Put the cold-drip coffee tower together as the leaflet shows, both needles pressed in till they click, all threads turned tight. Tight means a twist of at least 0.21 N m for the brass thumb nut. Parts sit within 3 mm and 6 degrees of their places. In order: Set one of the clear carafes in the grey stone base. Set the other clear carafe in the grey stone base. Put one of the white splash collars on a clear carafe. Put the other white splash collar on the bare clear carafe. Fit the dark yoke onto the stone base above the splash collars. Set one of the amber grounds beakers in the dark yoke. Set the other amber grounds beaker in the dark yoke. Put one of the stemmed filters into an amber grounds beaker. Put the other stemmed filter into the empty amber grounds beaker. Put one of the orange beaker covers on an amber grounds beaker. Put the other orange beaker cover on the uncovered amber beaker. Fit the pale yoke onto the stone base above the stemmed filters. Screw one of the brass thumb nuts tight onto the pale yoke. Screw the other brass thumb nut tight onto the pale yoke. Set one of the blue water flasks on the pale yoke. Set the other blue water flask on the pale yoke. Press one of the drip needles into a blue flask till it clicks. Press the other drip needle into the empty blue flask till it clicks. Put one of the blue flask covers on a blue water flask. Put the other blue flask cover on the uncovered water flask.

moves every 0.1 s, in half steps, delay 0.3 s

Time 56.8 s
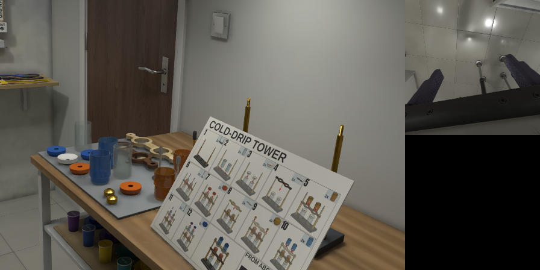C518 R315590592500600500587500450110e236553553

hold
R500496500
R500482500e500482500
R500464500e500464500
R500450500e500452500
R500444500e502450500
R500450500e500452500
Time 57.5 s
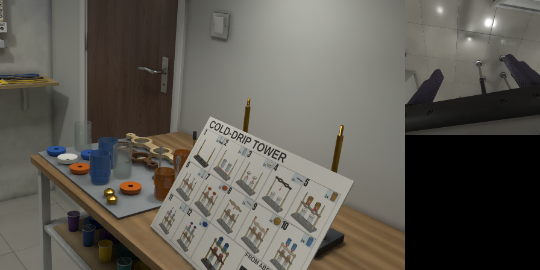C518 R315588592500600500587500450110e236552553

R500454500e500454500
R500456500e500456500
R500458500e500458500
R500466500e498462500
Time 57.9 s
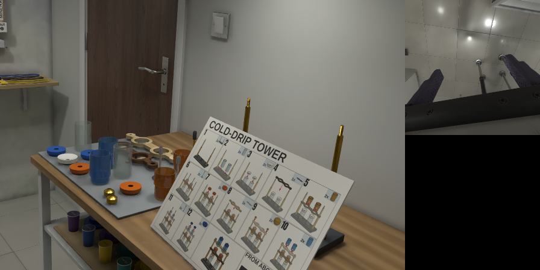C518 R315577592500600500587500450110e236542553

R500478500e498472500
hold
hold
hold
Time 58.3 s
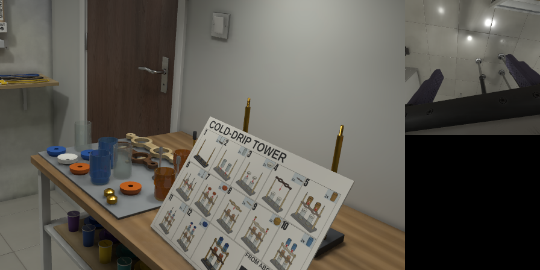C518 R315569592500600500587500450110e236533553

hold
hold
hold
B501497499
B502493499
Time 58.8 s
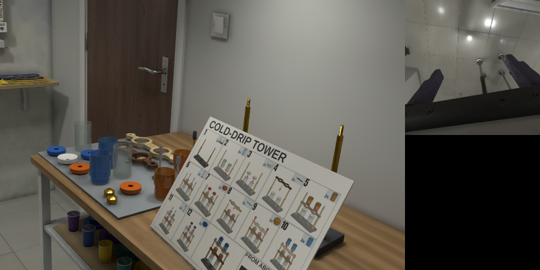C518 R315568592500600500587500450110e236531553

B503489498
B504486498
R500500500 B505482497
B506479497
B507475496
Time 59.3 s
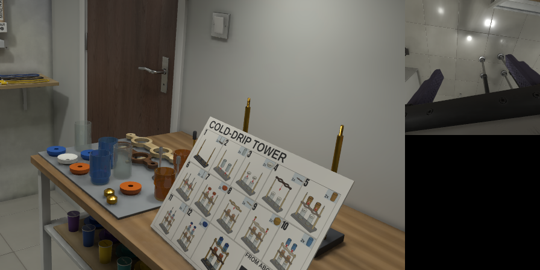C518 R318568591500600500586500450110e239531552

B508472495
B509469495
B509467495
B510465494
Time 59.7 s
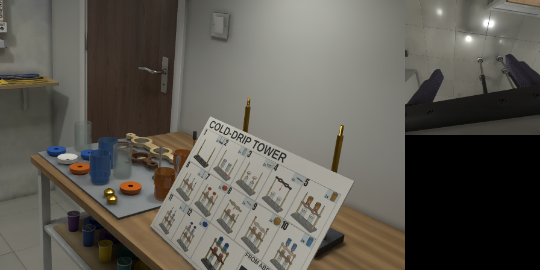C518 R328568589500600500586500449110e248531550

B511462493
B511460493
B512458493
B512456493
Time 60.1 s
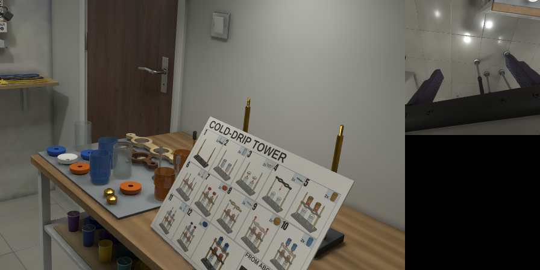C518 R344568584500600500585500448110e263531547

B513455493
B513454492
B513453492
B513452492
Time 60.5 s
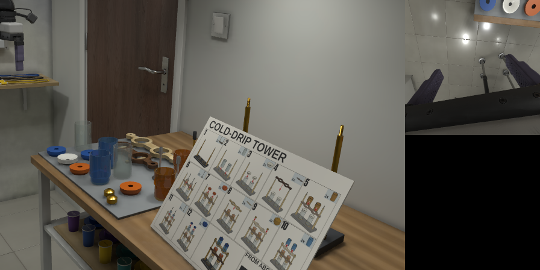C518 R364568578500600500584500446110e283531543

B513452492
B513453492
B513453492
B513454493
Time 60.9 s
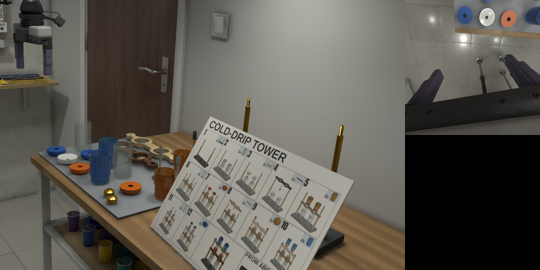C518 R387568571500600500583500444110e305531538

B513455493
B512456493
B512458493
B511460493
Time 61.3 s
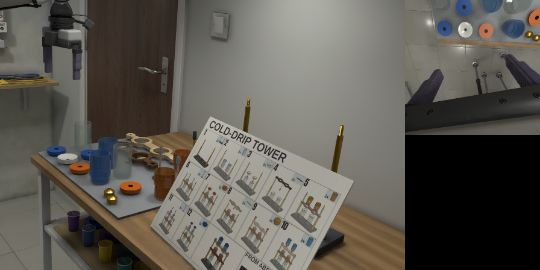C518 R410568563500600500582500442110e327531532

B511462493
B510463494
B510466495
B509469495
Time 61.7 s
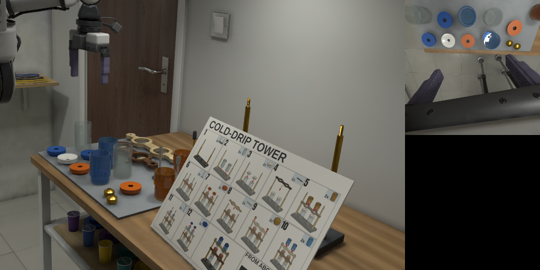C518 R430568556500600500580500440110e346531526

B508472495
B506475496
B506479496
B505482497
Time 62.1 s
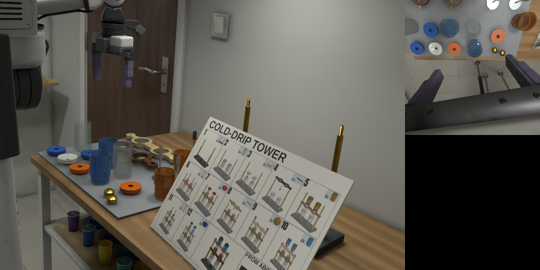C518 R446568550500600500579500439110e362531521

B504486498
B503489498
B502493498
hold
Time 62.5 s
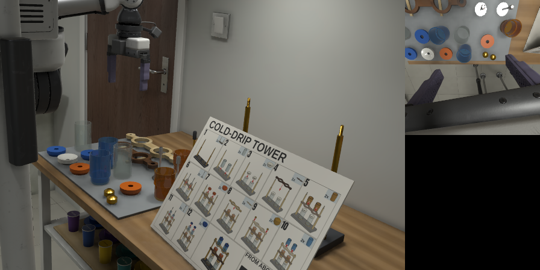C518 R457568545500600500579500438110e372531518

hold
hold
hold
hold
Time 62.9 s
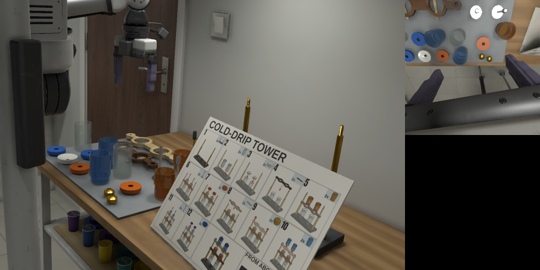C518 R461568544500600500578500438110e376531517

R495512509498496502461e495486493
R487528520495488503500e495480491
R477552533491474505500e497492495
R472572540487460508500
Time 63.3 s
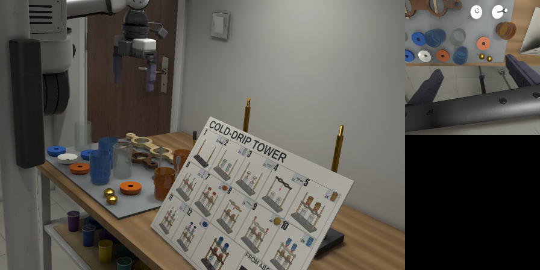C518 R460568544500600500578500438110e376531517

R472590540480448509500
R477600533476442509500
R485602520477444505500
R492594511481454503500
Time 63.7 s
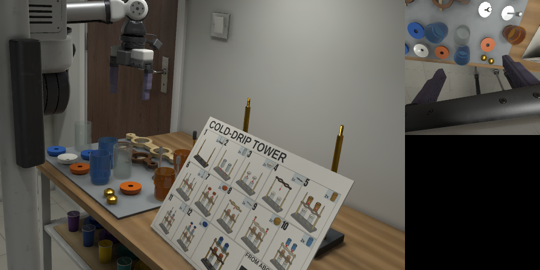C518 R456578550497600493588500452093e376530516

R497572504490472503500
R500548502496488501500
R500524500
hold
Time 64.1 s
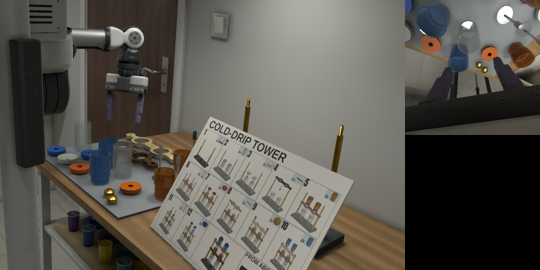C518 R453599555498597476599500489071e377540519

hold
hold
R500514500
R500530502
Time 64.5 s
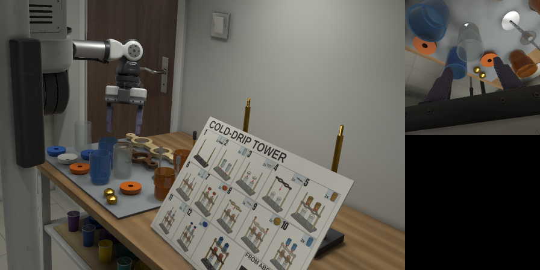C518 R453605555498597474600500494071e377544520

R500546502
R500552500
R498552500
R500546500
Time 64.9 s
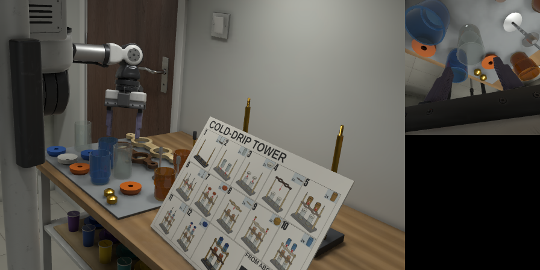C518 R452609555498597474600500494071e377545520

R500536502
R500526500
R500514500
hold
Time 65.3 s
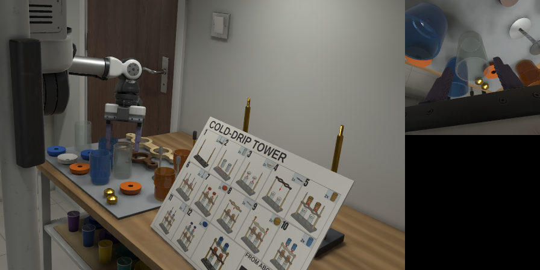C518 R452619555498597474600500494071e378551520

hold
R500500500500498500476
hold
hold
hold
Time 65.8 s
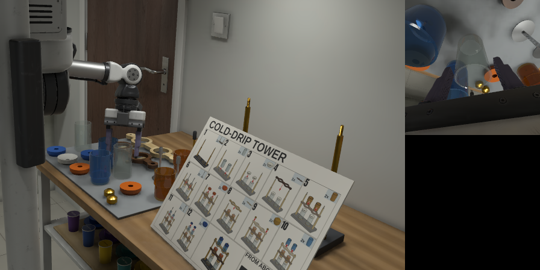C518 R452622555498597474600500494071e378552520

hold
hold
hold
hold
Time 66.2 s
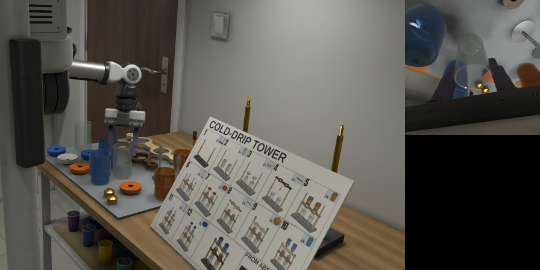C518 R452622555498597474600500495055e378552520

R500482500
R500460500
R505430497
R511408492
R524396485
R539396479500502500500
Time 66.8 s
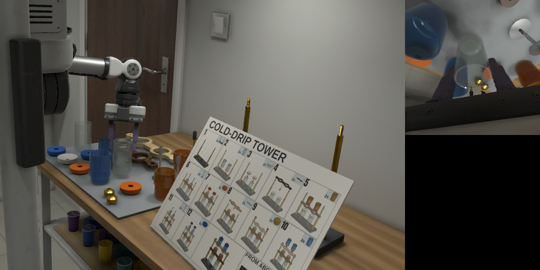C518 R452617555498597474600500495055e377550520

R557404470
R573416460
R586432452
R592448449
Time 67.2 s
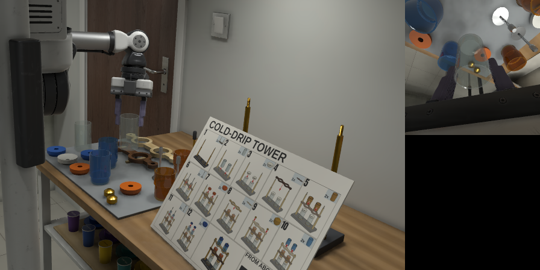C518 R458596552498597475600500494055e379540521

R599460448
R601468446
R603472444e578474521
R601472444
